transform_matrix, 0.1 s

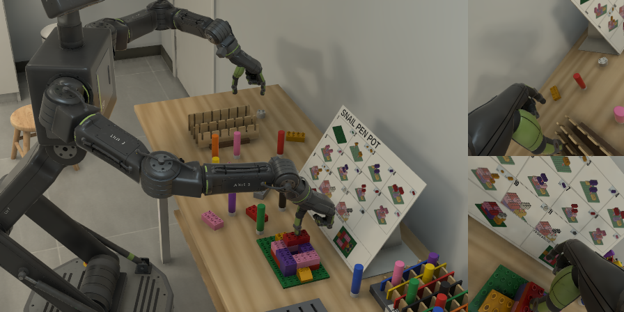R 686 -281 76, 0 -1 -100, 93 36 -1, 53, tips 14 -1 124, 15 91 125, 7 43 74, -10 40 66, -22 39 60. L 499 282 183, 0 0 -100, -100 1 0, 50, tips 15 -3 125, 15 -92 125, 7 -44 74, -10 -41 66, -21 -39 60. Base. Camera 511 -1603 1143, -3 84 -54, 100 4 2
right matrix: -0.364 0.931 -0.001 0.686 0.931 0.364 -0.011 -0.281 -0.010 -0.005 -1.000 0.076; gripper: 0.053; thumb: 0.014 -0.001 0.124; index: 0.015 0.091 0.125; middle: 0.007 0.043 0.074; ring: -0.010 0.040 0.066; little: -0.022 0.039 0.060
left matrix: -0.012 -1.000 -0.005 0.499 -1.000 0.012 -0.004 0.282 0.004 0.005 -1.000 0.183; gripper: 0.050; thumb: 0.015 -0.003 0.125; index: 0.015 -0.092 0.125; middle: 0.007 -0.044 0.074; ring: -0.010 -0.041 0.066; little: -0.021 -0.039 0.060
base: 0.000 0.000 0.000

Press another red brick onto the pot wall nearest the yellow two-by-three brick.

right matrix: -0.365 0.931 0.012 0.684 0.931 0.365 -0.007 -0.283 -0.011 0.009 -1.000 0.079; gripper: 0.049; thumb: 0.016 0.004 0.125; middle: 0.007 0.043 0.075; little: -0.021 0.039 0.060
left matrix: -0.013 -1.000 -0.006 0.501 -1.000 0.013 -0.003 0.280 0.003 0.006 -1.000 0.182; index: 0.015 -0.093 0.125; middle: 0.007 -0.044 0.075; little: -0.022 -0.039 0.059
